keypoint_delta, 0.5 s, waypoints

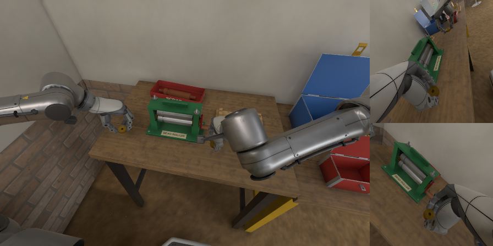R 105 466 331, 0 100 0, -1 0 100, 24, tips 15 30 134, 26 70 136, 7 70 135, -11 45 62. L -239 471 402, 0 100 0, -89 0 -46, 24, tips 15 -30 134, 25 -71 136, 6 -70 135, -11 -65 132. Base. Head 9 47. Camera 572, 0 74 67, 100 0 0

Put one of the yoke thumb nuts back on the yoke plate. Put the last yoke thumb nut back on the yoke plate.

R467409563501501514501501484t502514497i499492498m499494498r499501499 L547411553514499505487499491t500486496i499509498m500504499r500499500 B500500500
